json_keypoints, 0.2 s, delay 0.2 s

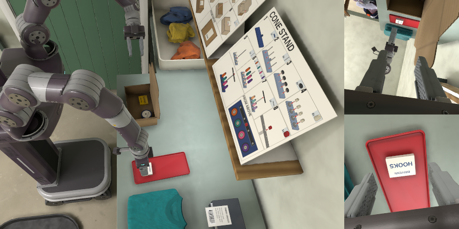R 449 -295 83, 5 1 -100, -7 100 1, 79. L 463 183 253, 2 -87 -50, 100 5 -5, 43. Base. Camera 441 -700 1075, 14 53 -83, 99 -15 7
{"right": {"points": [443.0, -296.3, 202.8, 452.7, -343.8, 82.5, 445.8, -245.4, 83.5]}, "left": {"points": [460.7, 287.5, 312.7, 494.0, 184.8, 251.6, 431.5, 181.9, 254.6]}, "base": [0.0, 0.0, 0.000]}

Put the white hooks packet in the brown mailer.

{"right": {"points": [441.3, -305.6, 200.6, 451.3, -354.4, 80.8, 444.4, -255.9, 80.8]}, "left": {"points": [460.6, 287.9, 312.6, 493.9, 185.2, 251.6, 431.5, 182.2, 254.5]}, "base": [-0.2, 0.1, 0.000]}
